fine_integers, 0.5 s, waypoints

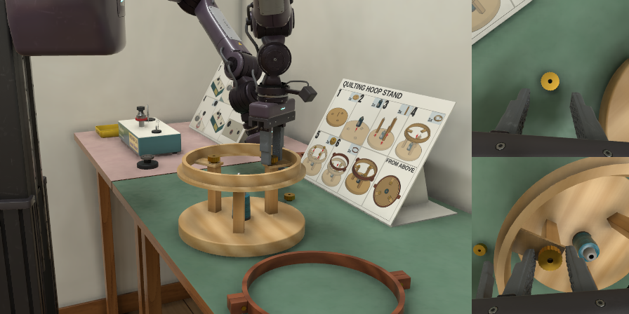R 435 -27 156, 0 0 -100, -68 -73 0, 34. L 487 129 63, 37 -19 -91, -46 -89 0, 46. Base. Camera 218 -1120 471, 12 95 -27, 99 -13 0
43547,-2745,15624,29173,-11540,-40,3410,48670,12916,6294,28889,-7009,6342,4595,0,0,0

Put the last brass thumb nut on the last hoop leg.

43481,-2813,15637,30979,5355,-39,3410,48736,12927,6362,28890,-6999,6359,4595,-3,4,2
